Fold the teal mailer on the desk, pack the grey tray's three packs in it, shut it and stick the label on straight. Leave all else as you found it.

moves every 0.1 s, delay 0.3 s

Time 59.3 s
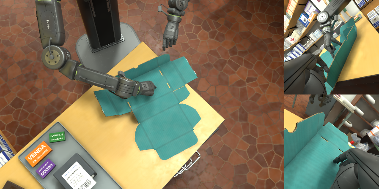C570 R511798363498600506594499533062t513488603i513589604m505537562r491534555l482533550e423748377 L534788415491594467524534591035t513493593i513429594m505463563r492466555l482467550e584731509

Rt499504501 L506494465500492500500
L498488462500489500500e499519468
L487488462500488500500
L477490466500489500500i500498500
L468494472500491500500
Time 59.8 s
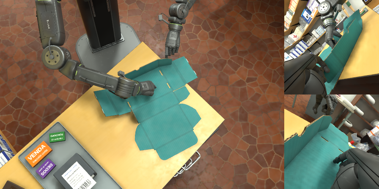C570 R511798363498600506594500533062t513488603i513589604m505537562r491534555l482533550e423748377 L537793406493594466518535592034t513493593i513430594m505463563r492466556l482467550e583738503

Rt498505502 L470498481500494500500i500497500
L480500490
Rt498506502 L491500496
Ri500501499 L497500499
hold
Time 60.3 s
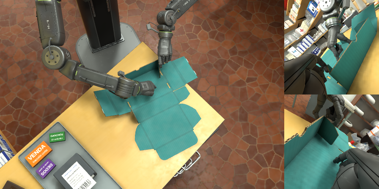C570 R511798363498600506594500533062t513488603i513589604m505537562r491534555l482533550e423748377 L527790393498594465505535594035t513493593i512428594m505463563r492466556l482467550e580750488

hold
Li501500500
hold
L500501499i501501500
L500501498
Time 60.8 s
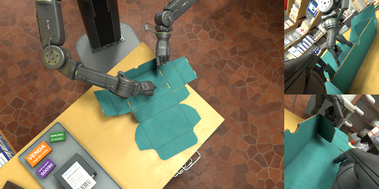C570 R511798363498600506594500533061t513489603i513589604m505537562r491534555l482533550e423748377 L526790393498594465505535594035t513493593i512427594m505463563r492466556l482467550e579752486

hold
hold
Rt498506502
hold
Li499500501
Lt500498498i499503498
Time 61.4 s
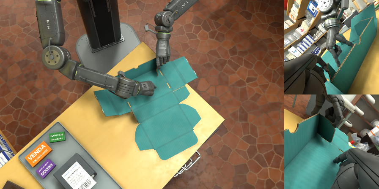C570 R511798363498600506594500533061t513489603i513589604m505537562r491534555l482533550e423748377 L526790393498594465505535594035t513493593i513428593m505463563r492466556l482467550e579752486

L499501498t501494498i500505498
Rt498506502i500501499 L498501497
Ri500502499 L495501496i501504499
L491501496t500496499i501505500
Ri500503498 L489501496t500495499i500505500
L488501496t500500499i501505500
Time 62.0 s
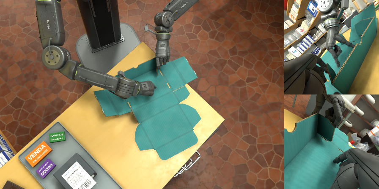C570 R511798363498600506594500533061t513489603i513589604m505537562r491534555l482533550e423748377 L526790392498594465505535594028t513488591i513433592m505463563r492466556l482467550e578752486

L488501497t500501500i500505500
Ri500503498 L489501498i501505500
Ri500504498 L491502499i501505500
L492502499i501505500
L493502499i500505500
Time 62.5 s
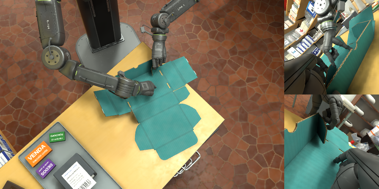C570 R511798363498600506594500533061t513489603i513589604m505537562r491534555l482533550e423748377 L521791391498594465505535594023t513487590i514440592m505463563r492466556l482467550e576755482

L493501499t500496499i500503498
Rt498506501 L493501500t501488498i501508496m500500498r500500498l500500498
Ri500504497 L493501500t502482495i503513492m500500497l501500498
L494501500t502488497i502509495r500500497
L495501500t501495499i500504500m500500497l501499498
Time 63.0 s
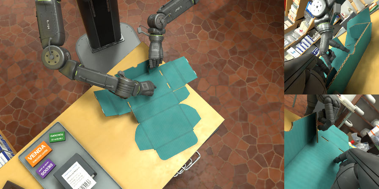C570 R511798363498600506594500533061t513490603i513590603m505537562r491534555l482533550e423748377 L518791391498594465505535594019t513486590i515446591m505463562r492466555l482467550e575757481

Rt498507502i500504497 Lt500495499i500503501r500500498
Ri500505497 Lt500493498i500505500m500500497r500500498l500500498
Ri500505497 Lt500492497i501507498r500500498l500500498
Lt500491495i502509496m500500497r500500498
Ri500505497 Lt500489494i502511494r500500498l500500498
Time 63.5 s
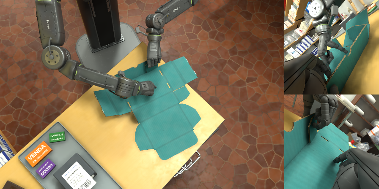C570 R511798363498600506594500533062t513489603i513590603m505537562r491534555l482533550e423748377 L516792391498594465505535594005t515476590i516453589m505463558r492466552l483466547e574759480

Ri500505497 Lt500488493i502512493m500500498r500500498
Ri500505497 Lm500499498r500499498l500499498
Ri500505497 L498501498t499493497i500506497m500500499r500500499l500499500
Ri500505497 L501501498t501500500i501500500m500500501r500500501l500500501
Rt499507502i500505497 L503500498t501502500i502499500
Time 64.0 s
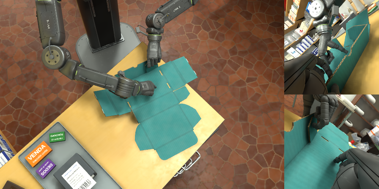C570 R511798363498600506594500533062t512489603i513590603m505537562r491534555l482533550e423748377 L516792391498594465504535594005t516475590i516453590m505463554r492466549l482467544e574759480

Ri500505497 L504500498500500499500t501503500i502498500
Rt499507502 L505499498t500503500i501497500
L506499499t500503500i501496501
L507499500t498508500i500488501m500500503r500500502l500500501
L507499500t496513500i497481501m500500505l501501502
